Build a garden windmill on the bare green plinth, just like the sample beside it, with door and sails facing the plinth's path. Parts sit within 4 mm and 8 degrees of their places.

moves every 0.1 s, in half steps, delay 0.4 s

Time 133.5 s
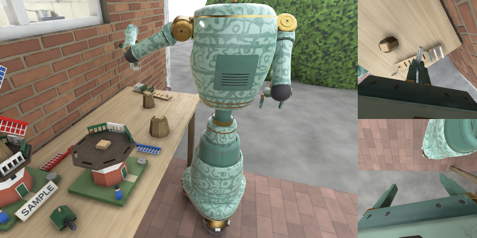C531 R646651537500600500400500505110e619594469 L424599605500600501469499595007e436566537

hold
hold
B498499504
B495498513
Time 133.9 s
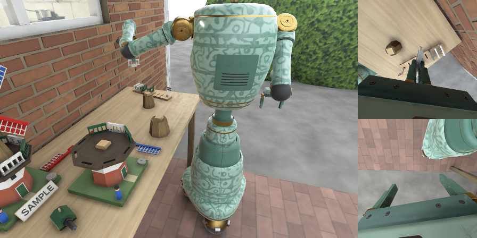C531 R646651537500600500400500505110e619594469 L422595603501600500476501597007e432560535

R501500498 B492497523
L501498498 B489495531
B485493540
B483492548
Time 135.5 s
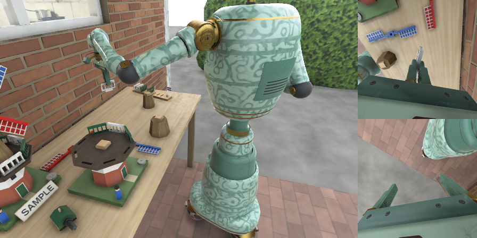C531 R635651550500600500412500452110e647594477 L411595489501600501428500570007e453560441

B476488567
B479489559
B481491553
B483493545
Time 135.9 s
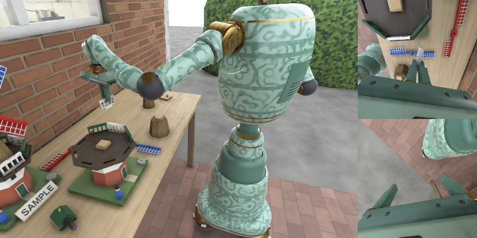C531 R629651553500600500426500433110e657594485 L425595442501600501414500551007e477560405

B486494538
B490495529
B493497519
B496499509
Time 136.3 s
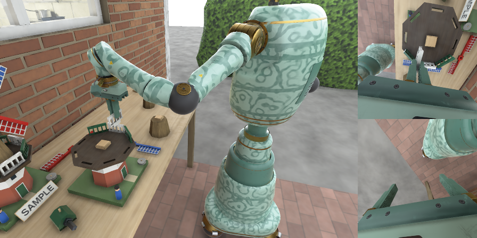C531 R625651555500600500439500421110e664594493 L443594410501600501406500535007e502560381

hold
hold
hold
hold
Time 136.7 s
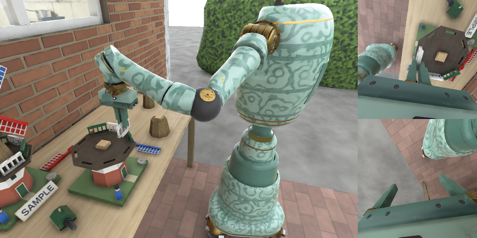C531 R622651555500600500445500416110e667594498 L452594396500600501404500528007e516560371

hold
hold
L499516504e499504502
L495536509e500512506
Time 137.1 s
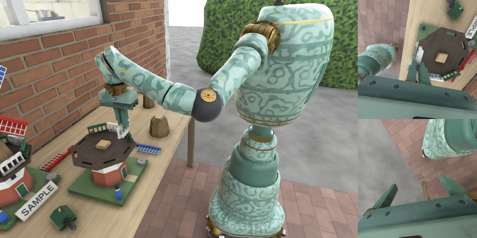C531 R622651555500600500445500416110e667594498 L452595396501600501404500528007e516560370

L492560512
L490574516
L494568513
L497548508497498501500
L499524502
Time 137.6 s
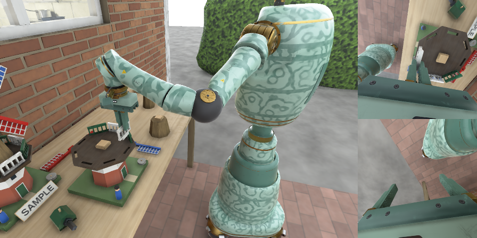C531 R622651555500600500445500416110e667594498 L452598397501600501404501528007e516561371

L500508500
hold
hold
hold
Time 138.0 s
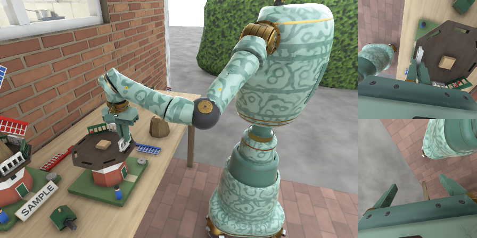C531 R622651555500600500445500416110e667594498 L450612399501600500404501527007e517571376

hold
L501498498
hold
L503498499
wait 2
